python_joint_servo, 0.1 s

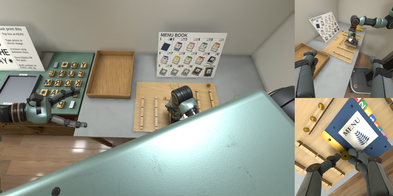R joints -22 6 116 5 -94 160, 299 -257 77, 0 0 -100, -92 -38 0, 18, tips 0 -17 145, 12 19 146, -12 17 146. L joints -2 37 122 96 -85 30, 381 144 355, 0 -87 -50, -100 0 0, 126, tips 0 75 145, 12 -74 147, -12 -74 147. Torso joints 875. Base. Camera 110 -22 816, 41 -17 -90, -37 -93 0
right.servo_j([-0.378, 0.096, 2.027, 0.090, -1.643, 2.794])
right.gripper.move(0.018)
right.move_thumb(0.000, -0.017, 0.145)
right.move_index(0.012, 0.019, 0.146)
right.move_middle(-0.012, 0.017, 0.146)
left.servo_j([-0.030, 0.652, 2.125, 1.674, -1.489, 0.524])
left.gripper.move(0.126)
left.move_thumb(0.000, 0.075, 0.145)
left.move_index(0.012, -0.074, 0.147)
left.move_middle(-0.012, -0.074, 0.147)
torso.move(0.875)
base.move(0.000, 0.000, 0.000)

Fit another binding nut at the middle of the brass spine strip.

right.servo_j([-0.379, 0.096, 2.042, 0.091, -1.658, 2.317])
right.gripper.move(0.021)
right.move_thumb(0.000, -0.019, 0.145)
right.move_index(0.012, 0.020, 0.146)
right.move_middle(-0.012, 0.019, 0.145)
